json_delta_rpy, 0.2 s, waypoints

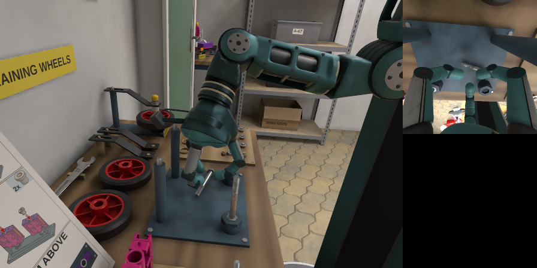R 391 -138 31, 1 -3 -100, -87 -49 1, 26, tips 0 -21 137, 18 11 137, -18 10 137. Base. Camera 615 217 329, -46 -78 -43, -87 49 4

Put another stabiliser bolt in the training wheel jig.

{"arm": {"position": {"x": 6.6, "y": -12.8, "z": -2.0}, "rotation": {"roll": 1.4, "pitch": 0.2, "yaw": -16.3}, "thumb": {"thumb_x": 0.0, "thumb_y": -0.4, "thumb_z": 0.2}, "index": {"index_x": 0.2, "index_y": -0.1, "index_z": -0.1}, "middle": {"middle_x": -0.1, "middle_y": 0.1, "middle_z": -0.1}}, "base": {"forward": 0.2, "left": 0.0, "turn_left": 0.0}}
